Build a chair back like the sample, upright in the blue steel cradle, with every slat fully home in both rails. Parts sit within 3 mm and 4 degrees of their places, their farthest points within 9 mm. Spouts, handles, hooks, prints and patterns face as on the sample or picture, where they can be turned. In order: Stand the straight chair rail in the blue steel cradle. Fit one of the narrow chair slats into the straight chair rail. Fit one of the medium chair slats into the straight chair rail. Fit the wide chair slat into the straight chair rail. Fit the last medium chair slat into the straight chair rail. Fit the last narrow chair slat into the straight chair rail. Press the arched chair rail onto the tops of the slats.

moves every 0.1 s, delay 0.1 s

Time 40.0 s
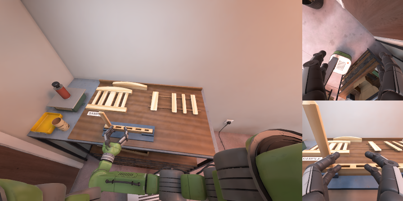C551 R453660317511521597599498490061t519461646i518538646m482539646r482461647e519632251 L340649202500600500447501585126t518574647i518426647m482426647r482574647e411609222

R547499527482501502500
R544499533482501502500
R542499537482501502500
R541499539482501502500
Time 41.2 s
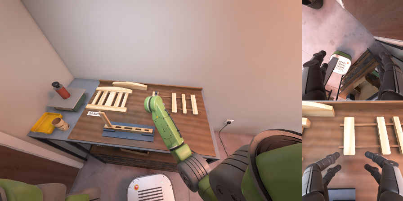C551 R508661361506586550599499490061t519461646i518538646m482539646r482461647e539624261 L340649202500600500447501585126t518574647i518426647m482426647r482574647e411609222

R548500531482500502500
R549501529483500502500
R549506526483500502500
R547511523483501502500
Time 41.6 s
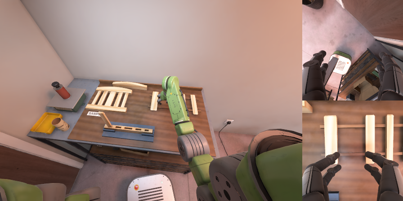C551 R528662374503597526599500490061t519461646i518538646m482539646r482461647e539615280 L340649202500600500447501585126t518574647i518426647m482426647r482574647e411609222

R539515518485501502500
R531517513487500501500
R520515508491500501500e508485527 Le500501500
R511511504495500501500e504492516
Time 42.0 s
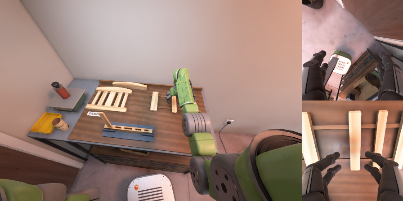C551 R543669380500600503599500489061t519461646i518538646m482539646r482461647e544607299 L340649201500600499447501585126t518574647i518426647m482426647r482574647e410609221

R505506500498500500500
hold
hold
hold
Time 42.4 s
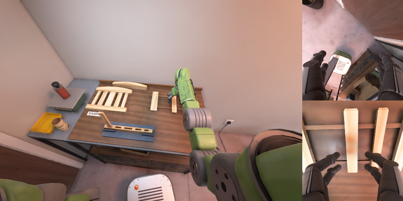C551 R545671381500600500599500489061t519461646i518538646m482539646r482461647e546605304 L340649201500600499447501585126t518574647i518426647m482426647r482574647e410609221

hold
hold
hold
R500500499
hold
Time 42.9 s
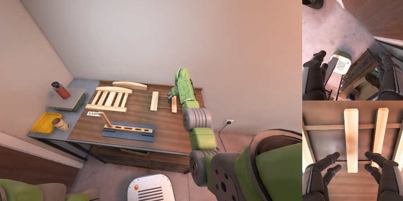C551 R545671381500600500599500489061t519461646i518538646m482539646r482461647e546605304 L340649201500600499447501585126t518574647i518426647m482426647r482574647e410609221

hold
hold
R502508502t500505500i500495500m500495500r500505500
R502517504
R501520503t500505500i500495500m500495500r500505500
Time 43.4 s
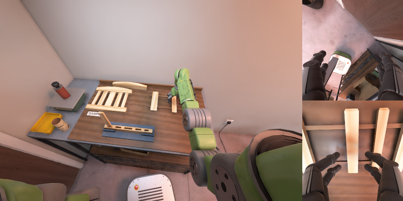C551 R545673382500600500599500489059t519462646i518538647m482538646r482462647e546606305 L340649201500600499447501585126t518574647i518426647m482426647r482574647e410609222

R501518501t500504500i500495500m500495500r500505500
R501511500t500504500i500495500m500495500r500505500
R501505499t500504500i500495500m500495500r500505500
Rt500504500i500495500m500495500r500505500
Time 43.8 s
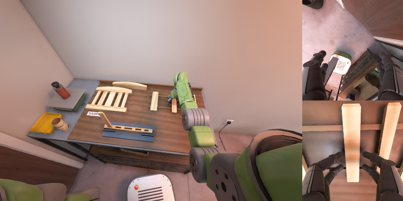C551 R545680382500600500599500489047t519468646i518531647m482532647r482468647e546608306 L340649201500600499447501585126t518574647i518426647m482426647r482574647e410609221

Rt500504500i500495500m500495500r500505500
Rt500504500i500495500m500495500r500505500
R501500500t500504500i500495500m500495500r500505500
Rt500504500i500495500m500495500r500505500
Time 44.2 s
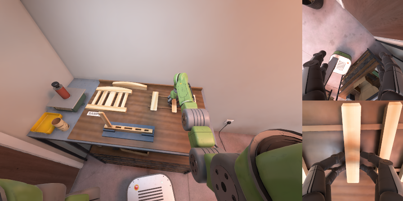C551 R545680383500600500599500489036t519473646i518526647m482526647r482474647e546608306 L340649201500600499447501585126t518574647i518426647m482426647r482574647e410609222

Rt499500500i500499500m500499500r500501500
Rt500512497i500482494m500482494r500518494
R501499498501500500500t500524490i500465483m500465483r500535483
R498495497503500500500t500533484i500455473m500455473r500546473
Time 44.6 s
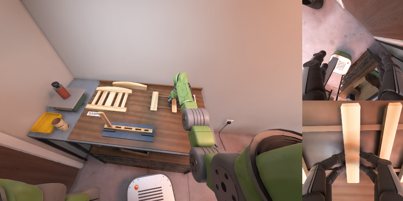C551 R545681383500600500599500489032t518475646i518523647m482524647r482476647e546608306 L340649201500600499447501585126t518574647i518426647m482426647r482574647e410609222

R494489496505500499500i500456474
R487481492508500499500m500457475r500544474
R479476488512500499500
R469472483516500498500
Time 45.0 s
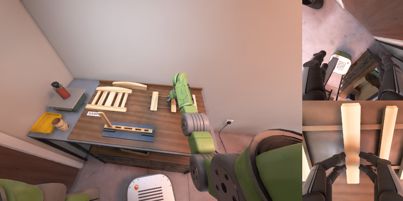C551 R542676381501600508599500489029t518477646i518522646m482522646r482477646e544611299 L340649201500600499447501585126t518574647i518426647m482426647r482574647e410609221

R463471480518500498500
R458473477519500498500
R457476476519500498500
R456478476519500498500
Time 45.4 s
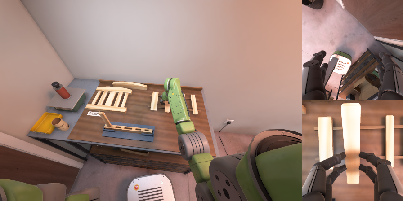C551 R527664374504594533599500489029t518477646i518522646m482522646r482477646e540617279 L340649202500600499447501585126t518574647i518426647m482426647r482574647e410609222

R455479476519500499500
R456480474519500499500
R457482473518500498500
R457483472518500498500
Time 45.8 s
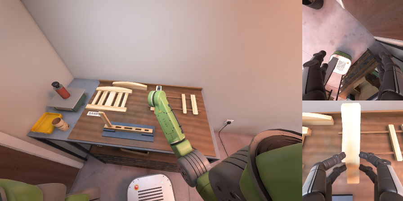C551 R507654364506581558599500489029t518477646i518522646m482522646r482477646e539622262 L340649202500600499447501585126t518574647i518426647m482426647r482574647e411609222

R456484471519500498500
R457487470519500498500
R458489469519499498500
R457491469519499498500
